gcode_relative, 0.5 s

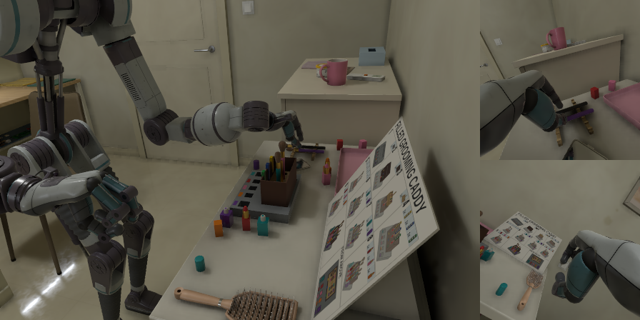R 509 -422 182, 67 5 -74, 74 6 67, 12, tips 24 36 133, 26 81 135, 9 54 93. L 690 313 56, 38 31 -87, -2 -94 -34, 5, tips 22 -40 153, 24 -76 155, 9 -54 93. Base. Camera 864 -794 528, -31 84 -44, 95 31 -7

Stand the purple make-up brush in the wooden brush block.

T1 G91 G1 X0.0 Y0.0 Z0.0 A0.0 B0.0 C0.0 S11.5
T2 G91 G1 X-0.8 Y1.0 Z-26.8
